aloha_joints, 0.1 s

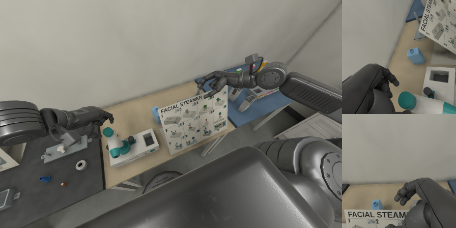R joints 108 108 -108 132 97 -38 45, 343 -305 346, 12 70 -71, 98 -17 0, 44, tips 15 17 125, 24 76 126, 7 76 125, -10 40 66, -21 39 59. L joints 119 56 -121 136 71 -44 43, 349 124 299, 0 1 -100, -70 71 0, 32, tips 15 -17 124, 14 -85 124, 6 -44 75, -10 -40 67, -22 -39 60. Torso joints 368. Base. Head -23 54. Camera 59 -30 690, 53 -23 -81, -39 -92 0
[2.074, 0.975, -2.114, 2.369, 1.241, -0.769, 0.748, 0.34, 0.015, -0.017, 0.124, 0.014, -0.085, 0.124, 0.006, -0.044, 0.075, -0.010, -0.040, 0.067, -0.022, -0.039, 0.060, 1.888, 1.891, -1.879, 2.310, 1.688, -0.671, 0.792, 0.46, 0.015, 0.017, 0.125, 0.024, 0.076, 0.126, 0.007, 0.076, 0.125, -0.010, 0.040, 0.066, -0.021, 0.039, 0.059, 0.368, 0.000, 0.000, 0.000, -0.400, 0.948]

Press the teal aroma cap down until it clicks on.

[2.077, 0.975, -2.112, 2.368, 1.246, -0.770, 0.745, 0.28, 0.015, -0.018, 0.125, 0.015, -0.076, 0.125, 0.006, -0.044, 0.075, -0.010, -0.040, 0.067, -0.021, -0.039, 0.059, 1.887, 1.890, -1.881, 2.309, 1.687, -0.670, 0.791, 0.46, 0.015, 0.017, 0.125, 0.024, 0.077, 0.126, 0.006, 0.077, 0.125, -0.010, 0.040, 0.066, -0.021, 0.039, 0.059, 0.368, 0.000, 0.000, 0.000, -0.400, 0.947]
